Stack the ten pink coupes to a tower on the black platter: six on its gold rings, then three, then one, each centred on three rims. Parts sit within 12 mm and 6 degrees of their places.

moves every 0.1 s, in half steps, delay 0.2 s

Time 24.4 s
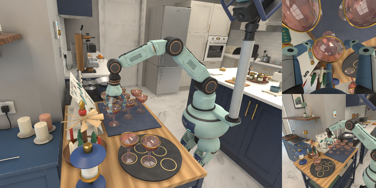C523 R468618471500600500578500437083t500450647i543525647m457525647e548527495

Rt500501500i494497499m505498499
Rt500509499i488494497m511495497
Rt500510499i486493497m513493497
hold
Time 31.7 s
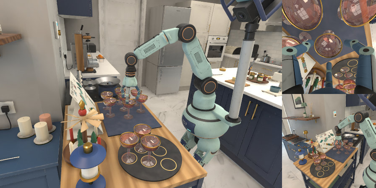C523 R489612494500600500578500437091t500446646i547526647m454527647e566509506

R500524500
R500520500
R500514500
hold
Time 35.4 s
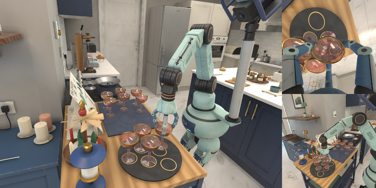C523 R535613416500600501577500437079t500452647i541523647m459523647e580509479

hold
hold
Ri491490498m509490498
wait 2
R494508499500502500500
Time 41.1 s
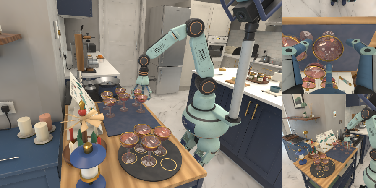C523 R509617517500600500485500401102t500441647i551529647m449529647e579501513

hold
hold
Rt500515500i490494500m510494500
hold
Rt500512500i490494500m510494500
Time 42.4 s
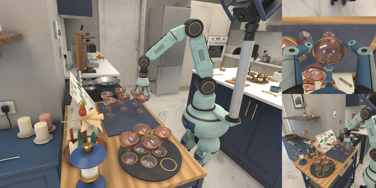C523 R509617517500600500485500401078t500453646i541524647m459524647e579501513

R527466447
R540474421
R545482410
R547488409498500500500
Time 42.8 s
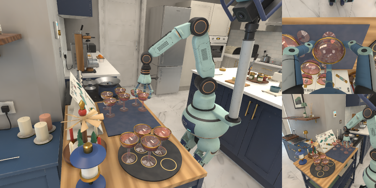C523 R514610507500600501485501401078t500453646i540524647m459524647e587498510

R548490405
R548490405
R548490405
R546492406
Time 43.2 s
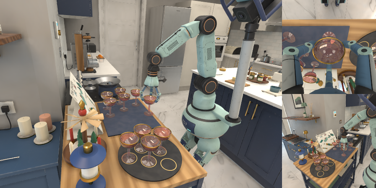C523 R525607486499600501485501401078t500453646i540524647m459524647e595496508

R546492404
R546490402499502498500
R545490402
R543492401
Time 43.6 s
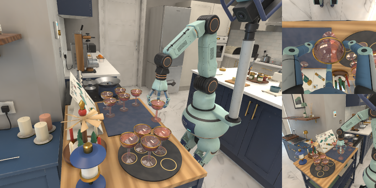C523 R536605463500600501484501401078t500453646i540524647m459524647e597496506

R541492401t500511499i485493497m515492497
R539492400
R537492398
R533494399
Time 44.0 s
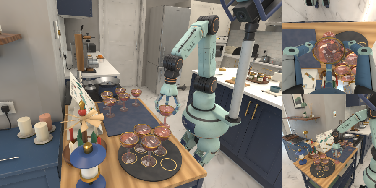C523 R544603444499600501484501401078t500453646i540524646m459524647e595497500

R531496396
R526500395
R519504396
R508510393
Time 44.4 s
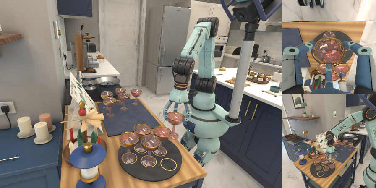C523 R551603422499600501484501401078t500453647i540524646m459524647e591501489

R492518397
R477528408498502500500
R464536429m515493497
R460534451
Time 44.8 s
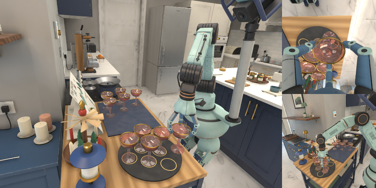C523 R550607400500600502483501401078t500453647i540524646m459524647e585510472

R466528471
R477518486
R489508495
hold
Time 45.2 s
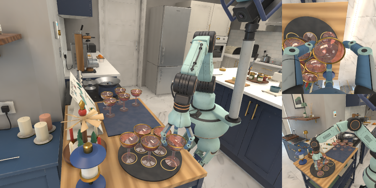C523 R543613392500600501483501401078t500453647i540524646m459524647e581518464

hold
hold
hold
R497506505
R495514511
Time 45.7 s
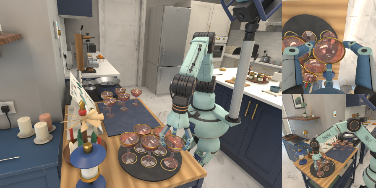C523 R543613392500600501483501401078t500453647i540524646m459524647e580518464

R496518509
R499516506
R500512502
R500508502
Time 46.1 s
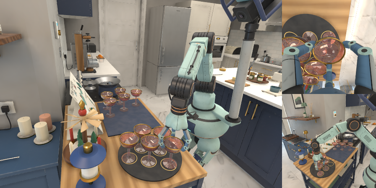C523 R542617394500600501483501401078t500453647i540524646m459524647e580518464

hold
R500502500
Ri484494497m516493497
hold
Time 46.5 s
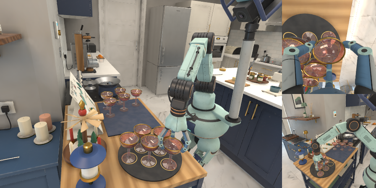C523 R542618394500600501483501401078t500453647i540524646m460524646e579518464

Rt500508499i488495498m512495498
Rt500502500i496498500m504498500
Rt500499500i501500500m499500500
Rt500496500i503501500m497501500
Rt500495500i504502500m496502500
Rt500494500i504502500m496502500
Rt500497500i503501500m497501500
hold
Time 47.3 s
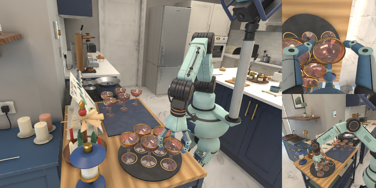C523 R542618394500600501483501401086t500449647i544526647m456526647e579518464

R500496500
R500480500
R495462505
R476460531
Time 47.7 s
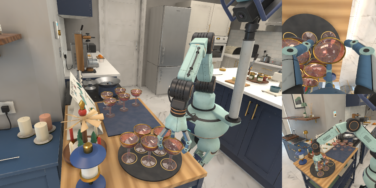C523 R542617394500600501483501401090t500447647i546527647m454527647e580518465

R455470559
R440482578
R432490586
R432496586500498500500
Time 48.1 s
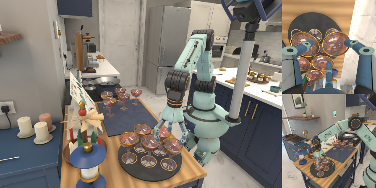C523 R535610403500600500483500401090t500447647i546527647m454527647e578513472

R434498585
R431498588
R431496588
R432496584
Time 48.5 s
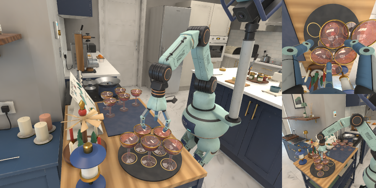C523 R520609422500600500484500401090t500447647i546527647m454527647e575511482

R432496584
R432496584
R432496586501500502500
R432496586
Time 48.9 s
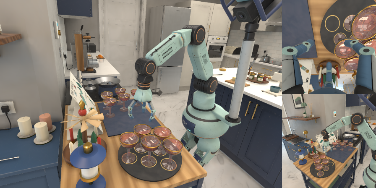C523 R505608441501600500484500401090t500447647i546527647m454527647e570511488

R429498588
R430500584502498500500
R430500586
R430502584
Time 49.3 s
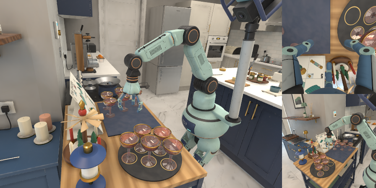C523 R490607460500600500484500401090t500447647i546527647m454527647e563513494

R428504583
R428508583
R429510581
R434512575
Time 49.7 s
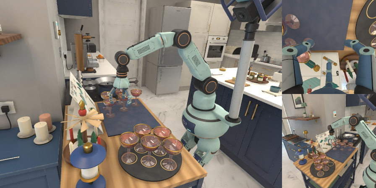C523 R475608478501600500485500401090t500447647i546527647m454527647e554519500

R443514564
R458514547
R469510534
R484506517
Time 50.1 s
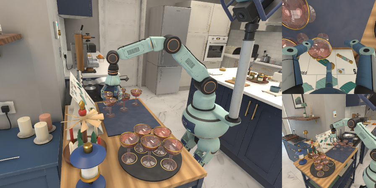C523 R461610494501600500485500401090t500447647i546527647m454527647e545528505

hold
hold
hold
hold
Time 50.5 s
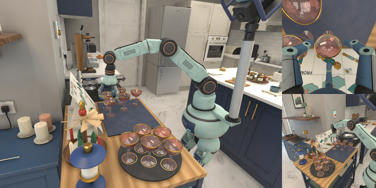C523 R458612497500600500485500401090t500447647i546527647m454527647e543530506

R498510500t500494500i506503500m494503500
R496518501
R498524501
R498524501m498501500
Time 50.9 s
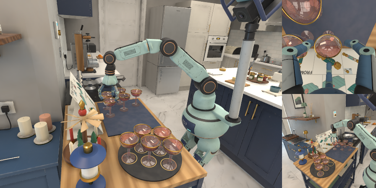C523 R458613497500600500485500401095t500444647i548528647m452528647e542531506

R500520500
R500514500
R500508500
hold
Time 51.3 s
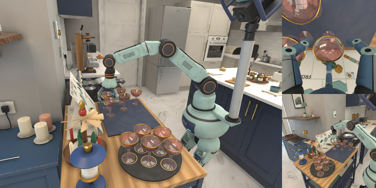C523 R457617497500600500485500401102t500441647i551530647m449530647e541532506

hold
hold
Rt500513500i490494500m510494500
hold
Ri490494500m510494500
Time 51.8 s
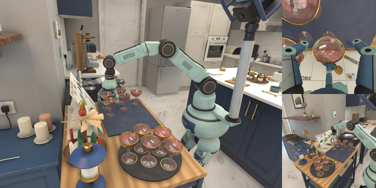C523 R457618497500600500485500401099t500443647i550529647m450529647e541532506

Rt500493500i490494500m510494500
Rt500493500i498499500m502499500
Rt500500499i493497499m506497499
Rt500508499i489494498m511494498
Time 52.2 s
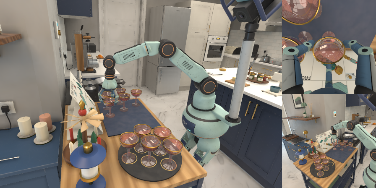C523 R457618497500600500485500401082t500446647i541523647m459523647e541532506

Rt500510499i487493497m513493497
Rt500512499i484491497m517491497
Rt500513499
R500488500
R500470500t500512499
R515462487i484491497
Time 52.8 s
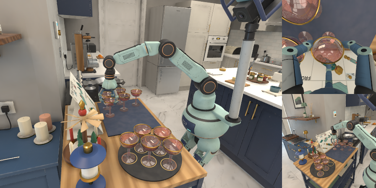C523 R457618497500600500485500401078t500449646i539522646m461522646e541532506

R541466467
R562472447
R573484436
R578494433
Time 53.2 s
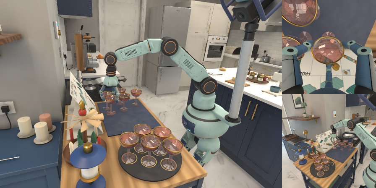C523 R463611493500600500485500401078t500449646i539522646m461522647e548524503

R578498433
R580500433500498500500
R580502433
R578502435
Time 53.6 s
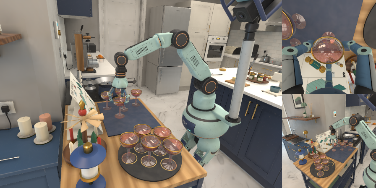C523 R480610478499600501485500401078t500449646i539522646m461522647e561514499

R578502433499500498500
R578502433499498498500
R578504433
R578504433
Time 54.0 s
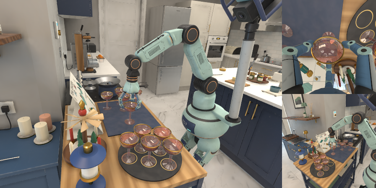C523 R497610463499600501486500401078t500449646i539522646m461522647e570508495

R578506435
R570506439
R565506446
R550504457
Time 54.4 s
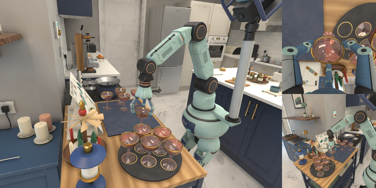C523 R514612449499600501486501401078t500449646i539522646m461522647e577505492

R537504468
R523504481
R510500492
hold
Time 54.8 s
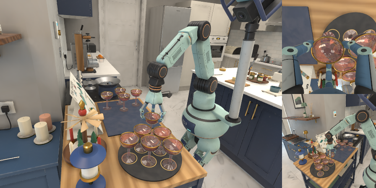C523 R524613440499600501486501401078t500449646i539522646m461522647e580505490

hold
hold
hold
R501508494i484492497m516492497
R502518490
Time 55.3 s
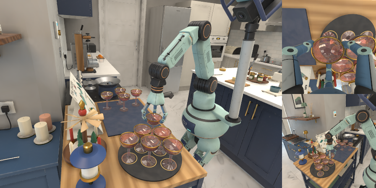C523 R525613439500600500486500401078t500449646i539522646m461522647e580505490

R500520490
R499516494
R500512498
R502510500
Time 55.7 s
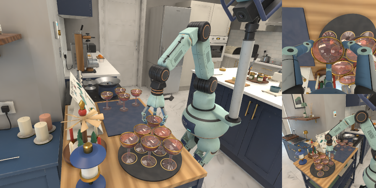C523 R525617437500600500486500401078t500449646i539523646m461522647e579506488

hold
hold
Rt500509499i488494498m513494498
Rt500503500i496498500m504498500
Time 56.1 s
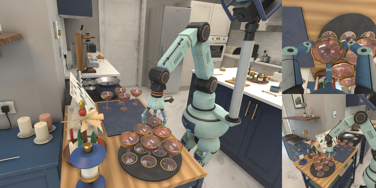C523 R525618437500600500486500401079t500449646i540523646m460523647e578507487

Rt500499500i501500500m499500500
Rt500496500i503501500m497501500
Rt500496500i503502500m497502500
Rt500497500
Rt500501500i502501500
hold
R500498500
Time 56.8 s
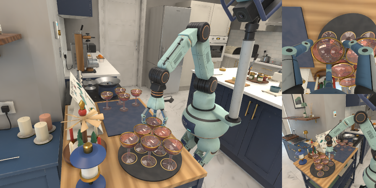C523 R525618437500600500486500401086t500445646i543525646m457525647e578507487

R500480500
R497462505
R482458533
R464466563i502501500m497501500
R453480583
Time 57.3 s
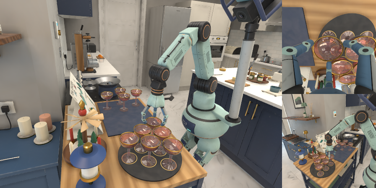C523 R524613439500600500486500401086t500446646i543525646m457525647e580505490

R448492594500502500500i502501500
R448498594
R446496596502504500500
R446496594
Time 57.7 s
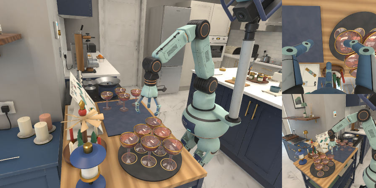C523 R514609457500600499486499401089t500447646i545526646m454526647e579503497

R446498596502504500500
R446498594
R444498595502502500500
R446500594502504500500
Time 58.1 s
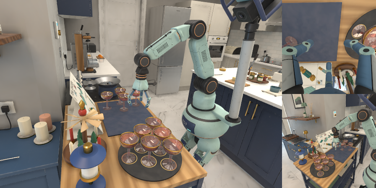C523 R502608478500600500483500401089t500447646i545526646m454526647e575504503

R446502594
R446504596501504502500
R446508594
R453512583
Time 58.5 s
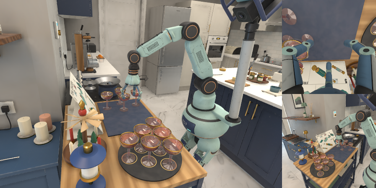C523 R490608499501600500481500402089t500447646i545526646m454526647e567508508

R460514571
R468512556
R478510538
R489504518
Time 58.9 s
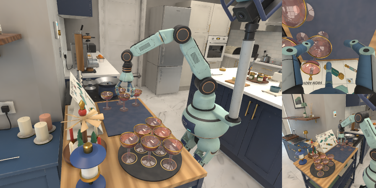C523 R481611517500600500480500402089t500447646i545526646m454526647e560512514

hold
R500500500
hold
hold
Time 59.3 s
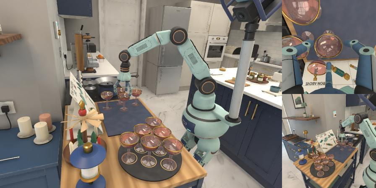C523 R478612520500600500480500402089t500447646i545526646m454526647e558513515

R500514500t500494500i506504500m494504499
R500528500
R500530500m495503500
R500524500
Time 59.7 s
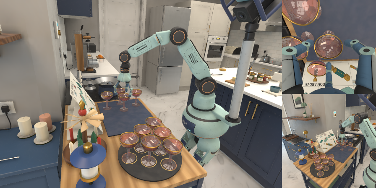C523 R478615520500600500480500402098t500442646i549529647m450528646e557514515

R500514500
Ri501500500
hold
R500500500
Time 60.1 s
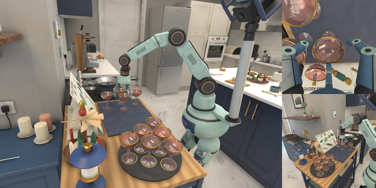C523 R478618520500600500480500402103t500441646i551530646m448529647e556515515

Rt500507500i495497500m505498500
Rt500512500i489494500m510495500
Rm510495500
Rt500507500i489494500m510494500
Rt500492500i490494500m510494500
Rt500494500i498499500m502499500
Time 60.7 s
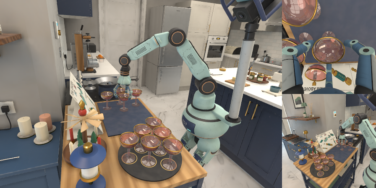C523 R478618520500600500480500402083t500451646i542525647m457525647e556515515

Rt500501500i494497499m506497499
Rt500509500i488494498m512494498
Rt500510499i486493497m514493497
hold
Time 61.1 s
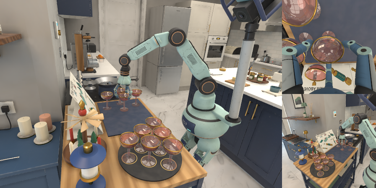C523 R478618520500600500480500402079t500448647i539522646m460522647e556515515

R500496500
R500478498
R502458490t500508500
R515448464
R528446437
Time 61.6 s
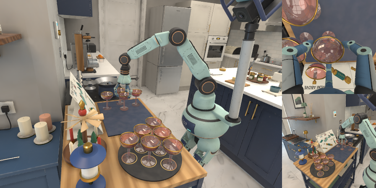C523 R479614520500600500480500402078t500448646i539522646m461522646e558514514

R535448416
R539454409
R541456407
R542458405
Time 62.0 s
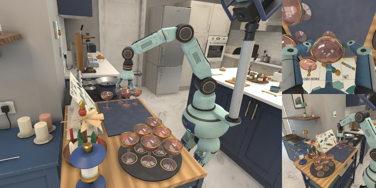C523 R485603503499600501480500402078t500448647i539522646m461522646e567508509

R542462405
R542464403
R542464403
R542466405
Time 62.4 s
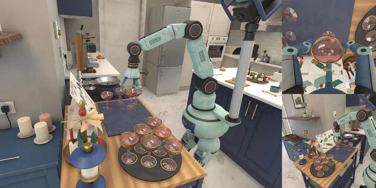C523 R495594482499600501480501402078t500448647i539522646m461522646e576504504

R542470405499498498500
R542472403
R542476403
R545478402
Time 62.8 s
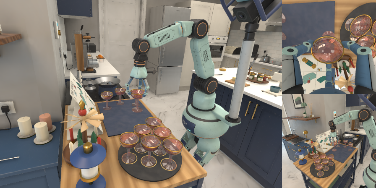C523 R504587461500600501481501402078t500448647i539522646m461522646e580503499

R545480400
R545484398
R545490400498498500500
R545494402
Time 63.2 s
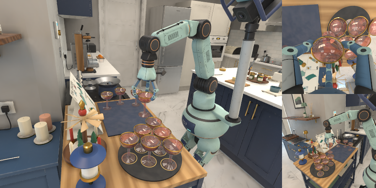C523 R514583439500600501481501402078t500448647i539522646m461522646e581504492

R545496400
R547500400
R543506410
R535508422
